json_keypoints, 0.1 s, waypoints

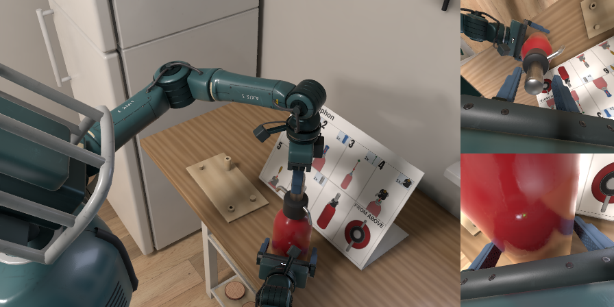R 537 190 64, 47 82 -32, 87 -50 1, 110. L 531 186 318, 0 -2 -100, 39 92 -2, 50. Base. Camera 210 -507 1075, 18 72 -67, 97 -24 0
{"right": {"points": [479.9, 91.5, 103.2, 480.3, 222.1, 63.5, 593.1, 157.6, 65.0]}, "left": {"points": [531.3, 188.9, 438.0, 544.4, 218.5, 317.2, 517.2, 154.0, 318.8]}, "base": [0.0, 0.0, 0.000]}

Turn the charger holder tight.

{"right": {"points": [479.4, 91.3, 103.1, 479.8, 222.1, 64.2, 592.5, 157.4, 64.9]}, "left": {"points": [532.1, 188.5, 438.8, 545.0, 217.8, 318.0, 517.9, 153.3, 319.7]}, "base": [-0.1, 0.2, 0.000]}
